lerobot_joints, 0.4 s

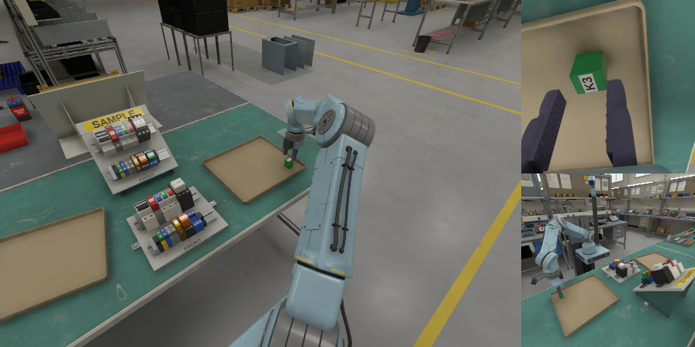R joints 61 57 35 67 -54 77 -137, 522 -453 65, 0 0 -100, -100 0 0, 37. Torso joints 517. Base. Camera 5 131 653, 58 -48 -66, -63 -77 0
{"j1.pos": 61.2, "j2.pos": 57.1, "j3.pos": 35.3, "j4.pos": 67.1, "j5.pos": -54.1, "j6.pos": 76.7, "j7.pos": -136.9, "grip.pos": 51, "t1.pos": 517.5, "forward.pos": 0.0, "left.pos": 0.0, "turn_left.pos": 0.0}

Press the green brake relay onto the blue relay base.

{"j1.pos": 61.3, "j2.pos": 58.0, "j3.pos": 35.2, "j4.pos": 68.1, "j5.pos": -53.7, "j6.pos": 74.5, "j7.pos": -135.2, "grip.pos": 51, "t1.pos": 517.4, "forward.pos": 0.0, "left.pos": 0.2, "turn_left.pos": 0.0}
